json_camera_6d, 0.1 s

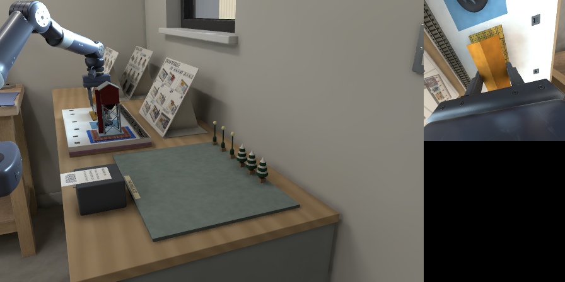R -489 -166 1539, -1 94 34, -91 13 -39, 51. Base. Camera 452, 1 -94 -33
{"arm": {"position": [-0.489, -0.166, 1.539], "rotation": [0.408, 0.314, -0.858, -0.913, 0.132, -0.386], "gripper": 0.051}, "base": [0.000, 0.000, 0.000]}

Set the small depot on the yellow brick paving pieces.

{"arm": {"position": [-0.488, -0.161, 1.541], "rotation": [0.407, 0.317, -0.857, -0.913, 0.126, -0.388], "gripper": 0.045}, "base": [0.000, 0.000, 0.000]}
